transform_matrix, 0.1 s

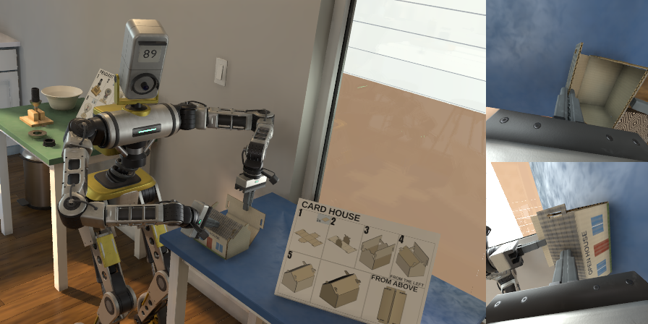R 454 44 883, -4 88 -46, 3 -46 -89, 0. L 445 201 896, 0 -5 -100, 5 -100 5, 2. Base. Camera 1525 -985 1747, -63 67 -39, 69 72 11
right matrix: 0.999 0.026 -0.040 0.454 0.048 -0.464 0.885 0.044 0.005 -0.885 -0.465 0.883; gripper: 0.000
left matrix: 0.999 0.054 0.003 0.445 0.054 -0.997 -0.048 0.201 0.000 0.048 -0.999 0.896; gripper: 0.002
base: 0.000 0.000 0.000

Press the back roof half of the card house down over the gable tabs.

right matrix: 0.999 0.023 -0.044 0.453 0.050 -0.472 0.880 0.045 -0.001 -0.881 -0.473 0.878
left matrix: 0.999 0.046 0.000 0.447 0.046 -0.999 -0.024 0.171 -0.001 0.024 -1.000 0.911; gripper: 0.000
